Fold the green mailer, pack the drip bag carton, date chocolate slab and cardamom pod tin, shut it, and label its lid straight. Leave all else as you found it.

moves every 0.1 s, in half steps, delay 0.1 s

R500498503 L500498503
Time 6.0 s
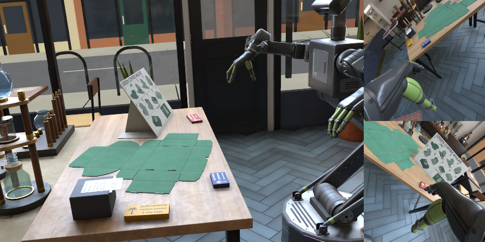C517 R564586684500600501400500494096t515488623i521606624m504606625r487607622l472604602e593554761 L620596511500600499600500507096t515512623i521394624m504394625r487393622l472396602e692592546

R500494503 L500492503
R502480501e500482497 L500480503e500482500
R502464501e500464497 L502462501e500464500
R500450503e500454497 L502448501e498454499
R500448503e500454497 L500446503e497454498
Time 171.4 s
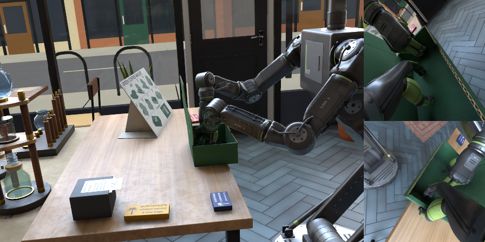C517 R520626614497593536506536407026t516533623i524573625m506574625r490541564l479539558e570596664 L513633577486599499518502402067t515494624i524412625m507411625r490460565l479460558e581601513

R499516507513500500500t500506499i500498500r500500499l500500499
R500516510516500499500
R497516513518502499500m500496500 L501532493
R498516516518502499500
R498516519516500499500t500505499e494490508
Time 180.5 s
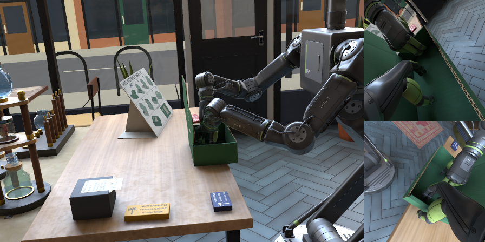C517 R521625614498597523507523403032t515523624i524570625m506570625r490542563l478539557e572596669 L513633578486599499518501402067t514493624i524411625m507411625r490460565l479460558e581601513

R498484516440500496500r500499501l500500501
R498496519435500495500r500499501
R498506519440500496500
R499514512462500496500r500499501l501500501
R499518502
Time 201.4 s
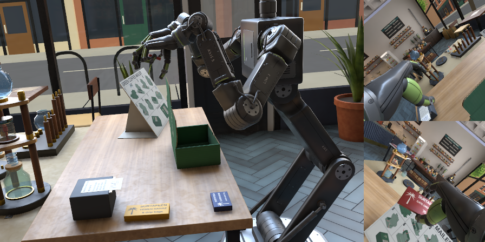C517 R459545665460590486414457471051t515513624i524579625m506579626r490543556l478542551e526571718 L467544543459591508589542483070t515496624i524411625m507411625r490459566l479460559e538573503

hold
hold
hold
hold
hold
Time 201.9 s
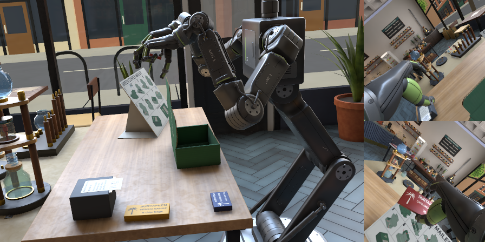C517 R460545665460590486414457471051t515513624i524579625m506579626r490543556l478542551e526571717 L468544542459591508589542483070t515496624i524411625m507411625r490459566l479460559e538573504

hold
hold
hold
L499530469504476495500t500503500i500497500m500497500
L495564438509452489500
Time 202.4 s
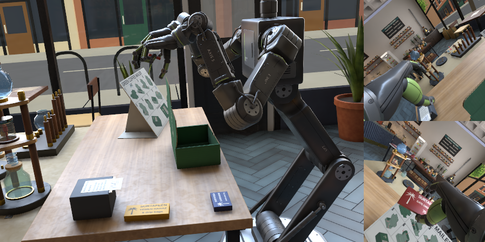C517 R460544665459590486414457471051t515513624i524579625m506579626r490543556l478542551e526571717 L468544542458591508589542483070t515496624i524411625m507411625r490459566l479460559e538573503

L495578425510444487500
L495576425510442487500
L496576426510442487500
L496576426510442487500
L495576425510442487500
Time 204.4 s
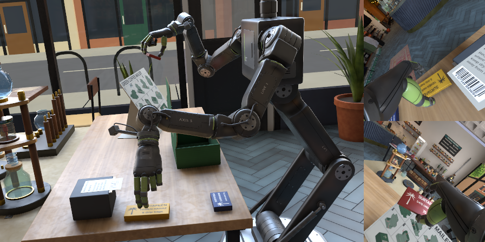C517 R460545665459590486414457471051t514513624i524579625m506579625r490543556l478542551e526571718 L464622477500600500502500600075t515498624i524408625m507408625r490459566l479460559e539587517

hold
hold
L500496500500498500500
Rt502519497
hold
hold
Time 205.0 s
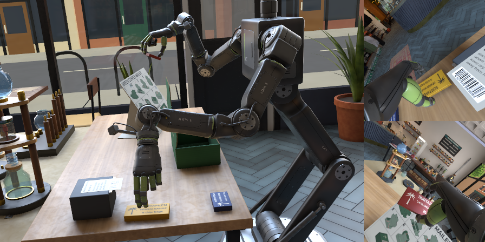C517 R460545665460590486414457471051t514513624i524579625m506579625r490543556l478542551e526571718 L464622477500600500501500600075t515498624i524408625m507408625r490459566l479460559e538587517

L505530491
L508560483498500499500e507504501
L507556488e506504499
L502532494
L502514501
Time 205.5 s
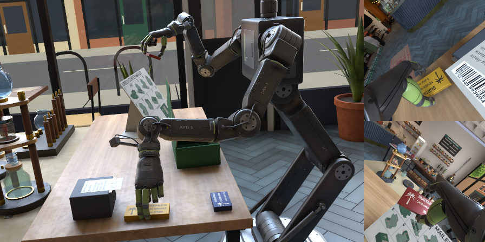C517 R460545665459590486414457471051t515513624i524579625m506579625r490543556l478542551e526571717 L464632474501600500501500600075t515498624i524408625m507408625r490459566l479460559e540588517

L503502502
hold
hold
Lt500494500i500506500m500506500
Lt500488500i500512500m500512500
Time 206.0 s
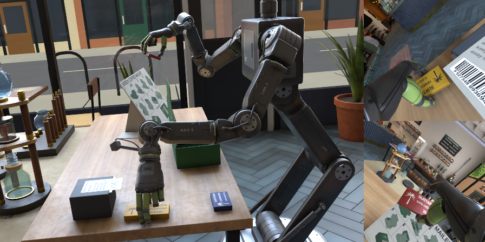C517 R460545665459590486414457471051t515513624i524579625m506579625r490543556l478542551e526571717 L464633474501600500501500600074t515498624i524409625m507409625r490460566l479460559e540588517

Lt500488500i500512500m500512500
Lt500499500i499500500m500501500
Lt500495500i500501500m500501500r500500499
Lt501488499i499504500m499504499r500500497l500500498
Lt501481498i500510499m499509498l501500497
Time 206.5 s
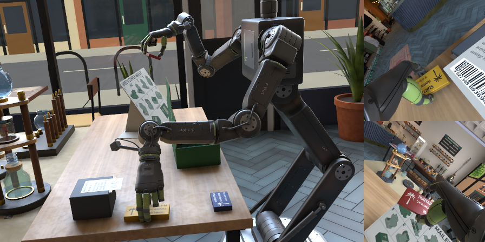C517 R460545665460590486414457471051t515513624i524579625m506579625r490543556l478542551e526571717 L464633474501600500501500600055t515487624i524417626m507417625r490459565l479460559e540588517

Lt501484498r500500497
Lt501483498i500511499m500510499r500500497l501499498
Li499510499r500500497l500500498
Lm500509499r500500497l500500498
L502492501r500500497l500500498
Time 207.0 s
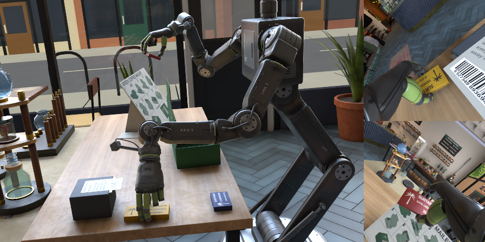C517 R460545665459590486414457471051t515513624i524579625m506579625r490543556l478542551e526571717 L464633474501600500501500600052t515487625i524419625m506419625r490460560l479460555e540588517

L500466500
L501436498t500482497r500499497l500499498
L503420500
L502418501
L502420501r499499499l500499499
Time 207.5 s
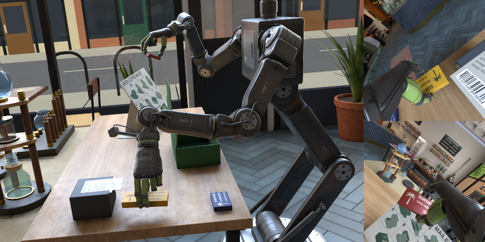C517 R460545665459590486414457471051t515513624i524579625m506579625r490543556l478542551e526571717 L464618474500600500501500600052t515487624i523419625m506419625r490459557l478459552e539585515

L502420507500504500500
L504422534496524505500
L507426563493548509500r500498499
L509428580493560509500e542512479
L509426583493560509500
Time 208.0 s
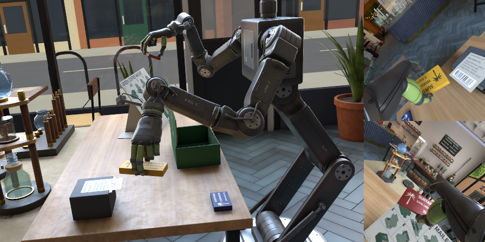C517 R460545665460590486414457471051t515513624i524579625m506579625r490543556l478542551e526571718 L465598485494600496530506595052t515487624i523419625m506419625r490457556l478458551e543586511

L509426580493560509500
L507428579491562511500
L506428578491562511500
L506428581493562509500
L507424579493562509500
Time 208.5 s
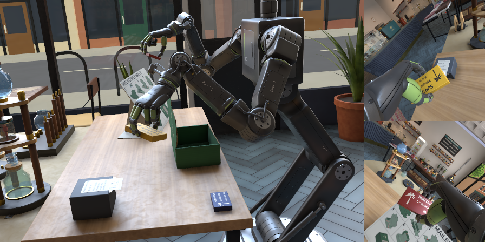C517 R460545665460590486414457471051t515513624i524579625m506579625r490543556l478542551e526571717 L465578507482598494575518563052t515487624i523419625m506419625r490457556l478458551e548585506

L507424579491562511500
L506424578493562512500
L506426578494562511500
L506424578493562509500
L507424576493560512500
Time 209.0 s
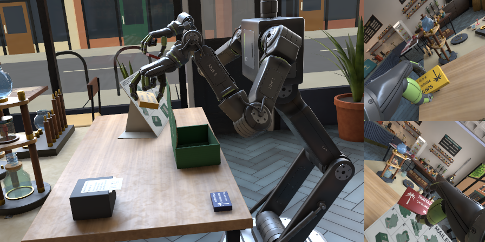C517 R460545665459590486414457471051t515513624i524579625m506579625r490543556l478542551e526571717 L466559528471596500595529511052t515487624i523419625m506419625r490457556l478458551e542579504

L515422575495552519500
L525426570499540524500
Rt503518498 L520452543502522517500
L509482515502508507500
hold
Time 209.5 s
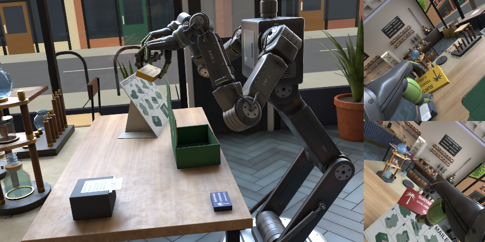C517 R460545665459590486414457471051t516513624i524579625m506579625r490543556l478542551e526571717 L469544542458591507589542482052t515487624i523419625m506419625r490457556l478458551e537575505

hold
Rt501519497
Lt502482497
B493503501
B480509503
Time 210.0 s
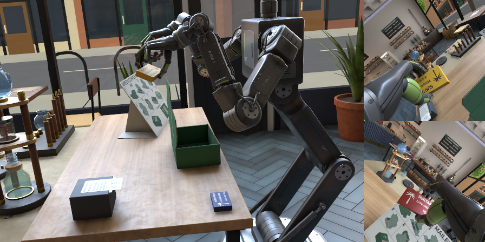C517 R460545665460591486414458471051t516513624i524579625m506579625r490543556l478542551e527571717 L469545542459591508589542482052t515487624i523419625m506419625r490457556l478458551e538575505

B466515506
B456519508
Rt500519497 B449522509
B446523509
B449522509
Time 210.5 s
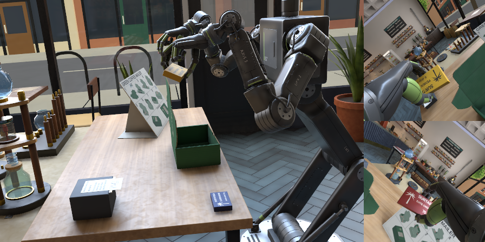C517 R485544652459590485415457468051t515513624i524579625m506579625r490543556l478542551e548571707 L498544530458590507589543485052t515487624i523419625m506419625r490457556l478458551e566575495

B456519508
B466515506
B479509503
hold
hold
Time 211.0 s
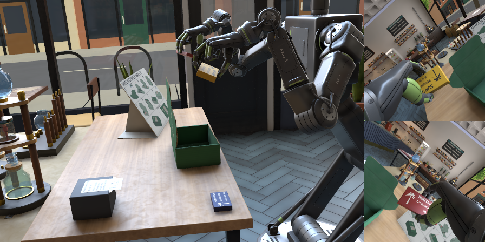C517 R500544644460590485416457467051t515513624i524579625m506579625r490543556l478542551e563571701 L516544522458590506589543487052t515487624i523419625m506419625r490457556l478458551e584575490

hold
hold
hold
hold
L507496498500500500500
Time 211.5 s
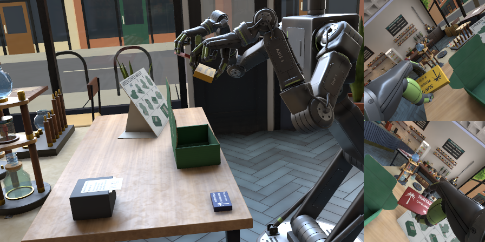C517 R499544645460590484416457467051t515513624i524579625m506579625r490543556l478542551e562571701 L514545523458591506590542487052t515487624i523419625m506419625r490457556l478458551e584575489

hold
hold
hold
L494528534501496493500
L487560569500492487500
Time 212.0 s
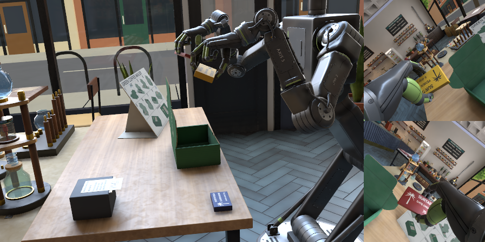C517 R498545645460590484416457467051t515513624i524579625m506579625r490543556l478542551e562571701 L513547525460592506591540488052t515487624i523419625m506419625r490457556l478458551e583576491

L481574584499490484500
L479574582499490484500t500482498m500509498
L480574581499490484500
L483572581499490484500
L483572581499492484500
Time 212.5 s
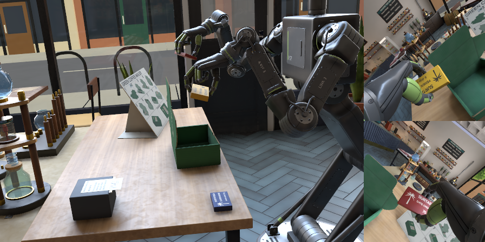C517 R498545645460590484416457467051t515513624i524579625m506579625r490543556l478542551e562571701 L507568547474597502597526497052t514487624i523419625m506419625r490457556l478458551e576583505

L480572581499492484500
L480572581499490484500
L482572579499490484500
Rt500518497 L482574579499490484500e482506557
L480574578499490484500e472488536
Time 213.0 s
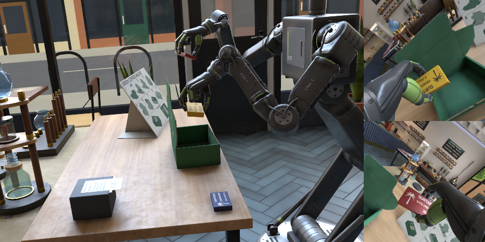C517 R498545645460590484416457467051t515513624i524579625m506579625r490543556l478542551e562571701 L503587567488599500599512504052t514487624i523419625m506419625r490457556l478458551e572587519

L480572578501490486500e464472527
L482568569501492486500e467476533
L490540543502496491500e482488527
hold
hold
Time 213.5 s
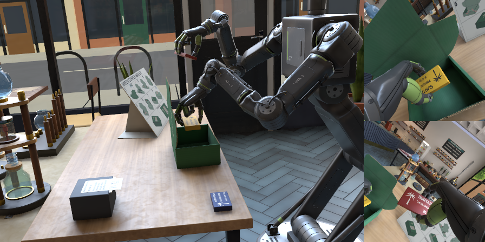C517 R498545645460590484416457467051t514513624i524579625m506579625r490543556l478542551e562571701 L498603584500600500599500511052t514487624i523419625m506419625r490457556l478458551e564583529

L504496495
hold
hold
L501498498
L502498497t502482497
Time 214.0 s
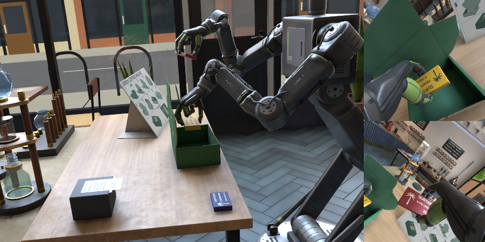C517 R498545645460590484416457467051t514513624i524579625m506579625r490543556l478542551e562571701 L498603584500600500599500511052t514487624i523419625m506419625r490457556l478458551e564583528

hold
Rt502519498
hold
hold
L501514496
L499534492
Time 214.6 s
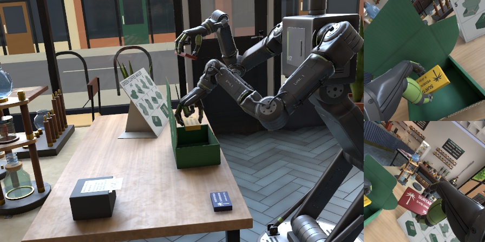C517 R498545645460590484416457467051t514513624i524579625m506579625r490543556l478542551e562571701 L498603584500600500599500511052t515487624i523419625m506419625r490457556l478458551e565584528

L501562493
L502578497
L503562500
L503532500
L501512498
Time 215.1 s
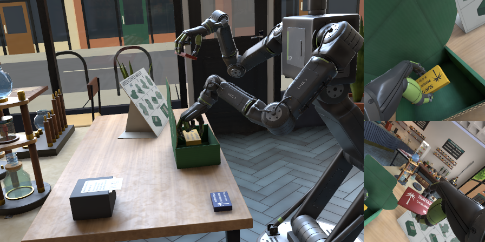C517 R498545645460590484416457467051t514513624i524579625m506579625r490543556l478542551e562571701 L498619583500600500599500511052t515487624i523419625m506419625r490457556l478458551e570589527

L501506498
L501502498
hold
hold
hold
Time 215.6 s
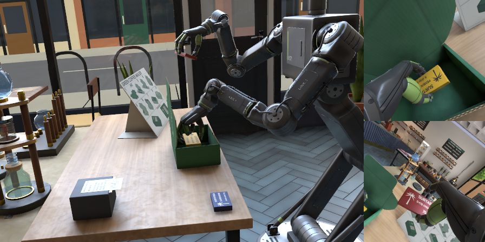C517 R498545645460590484416457467051t514513624i524579625m506579625r490543556l478542551e562571701 L498621583500600500599500511052t515487624i523419625m506419625r490457556l478458551e571589527

Lt500491499i500504500m500504499
Lt500499500i500501500m500501500
Lt500502500i500498500m500498500
Lt500504500i500496500m500496500
Lt500510500i500489500m500489500r500501502l500501501
Lt500510500i500490500m500490500r500502505l500500503
Lt500507500i500494500m500494500r500501504l500501504
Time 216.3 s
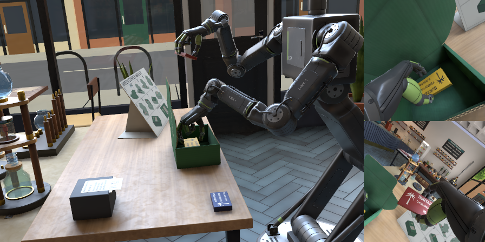C517 R498545645460590484416457467051t514513624i524579625m506579625r490543556l478542551e562571701 L498621583500600500599500511062t515492624i524414626m507414625r490457556l478458551e571589527

Lt500502500i500499500r500502506
Lr500501505l501502504
Lt500499500
L504486498l501501503
L504462498r500500502
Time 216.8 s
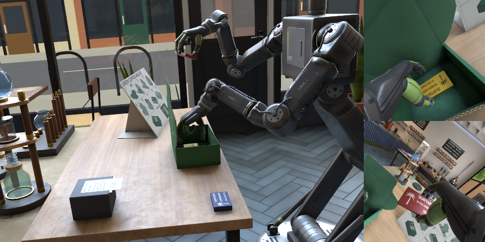C517 R498545645460590484416457467051t514513624i524579625m506579625r490543556l478542551e562571701 L498621583500600500599500511075t515498624i524408626m507408625r490459564l479461558e570589527

L501434498l500500502e476476499
L501412498e467466500
L501406498e466462504
L503416500e464456497
L504442498e469460491
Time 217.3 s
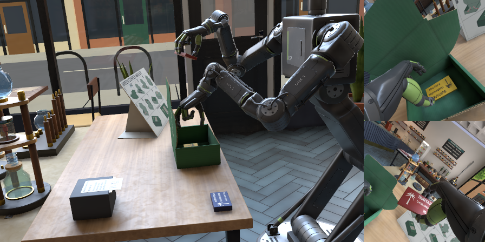C517 R498545645460590484416457467051t514513624i524579625m506579625r490543556l478542551e562571701 L498601583500600500599500511074t515498624i524408626m507408625r490459566l478461560e563581527

L502472497e485478493
hold
hold
Rt503519497
L507502475t500497500i500501500m500502500e504496475
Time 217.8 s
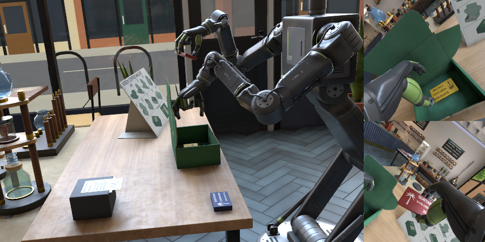C517 R498545645460590484416457467051t514513624i524579625m506579625r490543556l478542551e562571701 L498596583500600500599500511074t515498624i524408626m507408625r490459566l478461560e561578526

L513510434t501489500i500505500m500505499r500500498l500500498e521500438
L519514403500502500500t500495500i500502500m500502500r500501500l501500500e536506417
L521516395t500487500i500507500m500507500r500500498l501500498e548508416
L520514396t500505500i500499500m500499501r500500501l500500501e551504421
L519514401t500506500e554498423
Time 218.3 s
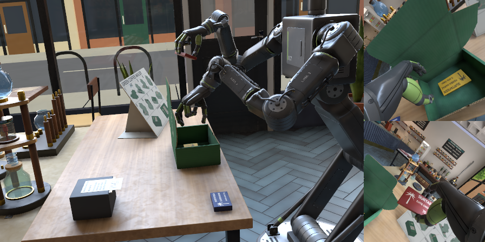C517 R498545645460590484416457467051t516513624i524579625m506579625r490543556l478542551e562571701 L502599563500600500600500510059t515488625i524413626m507414625r490460565l479461559e571579506

Rt500518497 L519516401501502498500
L520516399
L520516396
L520516396
L520514399500502500500
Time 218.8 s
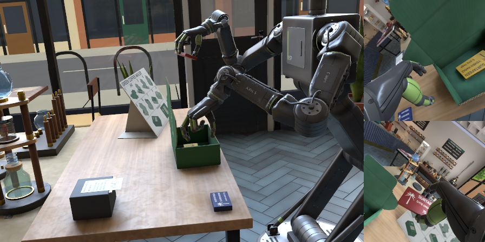C517 R498545645460590484416457467051t515513624i524579625m506579625r490543556l478542551e562571701 L507604535500600500600500509069t515495624i524411626m507411626r490460566l478461560e588576487

L520514399
L518514398
L518516398
L520516399500500500500
L519516401500502500500
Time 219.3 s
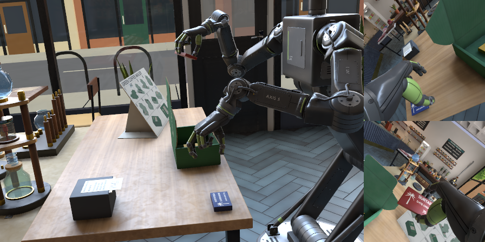C517 R498545645460590484416457467051t515513624i524579625m506579625r490543556l478542551e562571701 L511608510500600500600500508070t515496624i524411626m507411626r490460566l478461560e602569476

L519514401
L520514399
L517532422
L508562463e509506502
L502564494
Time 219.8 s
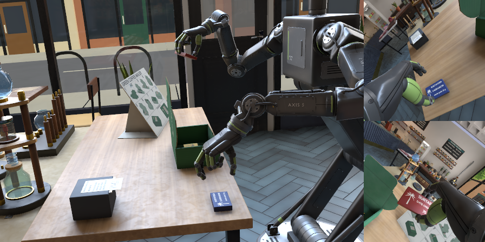C517 R499544645460590484416457467051t515513624i524579625m506579625r490543556l478542551e562571701 L516615484500600500600500506070t515496624i524411626m507411626r490460566l478461560e614561470

L500532503
hold
hold
hold
hold
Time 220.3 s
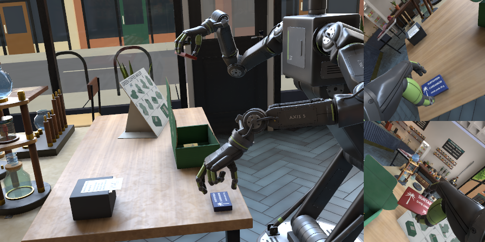C517 R498545645460590484416457467051t515513624i524579625m506579625r490543556l478542551e562571701 L516622484500600500600500506070t515496624i524411626m507411626r490460566l478461560e614563470

hold
L502498504
hold
hold
hold
L500528503500502500500
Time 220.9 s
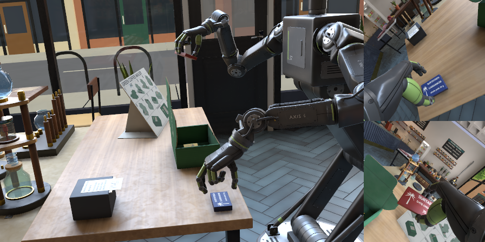C517 R498545645460590484416457467051t515513624i524579625m506579625r490543556l478542551e562571701 L516622484500600500600500506070t515496624i524411626m507411626r490460566l478461560e614563470

L499556504
L499554504
L499532502
L502514501
hold
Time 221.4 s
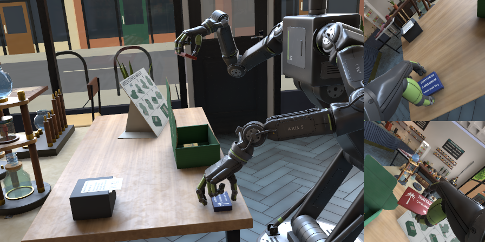C517 R498545645460590485416457467051t515513624i524579625m506579625r490543556l478542551e562571701 L515633484500600500600500506070t515496624i524411626m507411626r490460566l478461560e613568473

L504500501
hold
Lt500494500i500505500m500506500
Lt500488500i500511500m500512500
Li500511500
